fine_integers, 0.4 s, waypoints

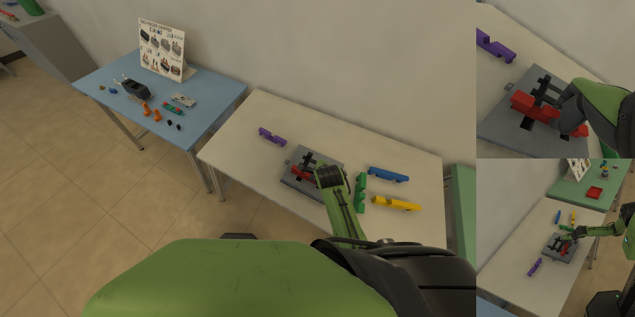R 417 -319 916, 1 1 -100, 80 -60 0, 6, tips 13 32 123, 17 62 125, 6 44 66, -10 37 58. Base. Camera 118 1 1554, 51 1 -86, 2 -100 0
41694,-31912,91591,-28038,-14062,-166,593,1335,3199,12346,1651,6223,12536,650,4360,6601,-1004,3745,5849,0,0,0

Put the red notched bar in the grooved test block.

41688,-31947,91393,-28083,-13936,-163,0,1806,6065,11133,2086,3331,11185,643,4360,6639,-1006,3737,5847,1,0,-5
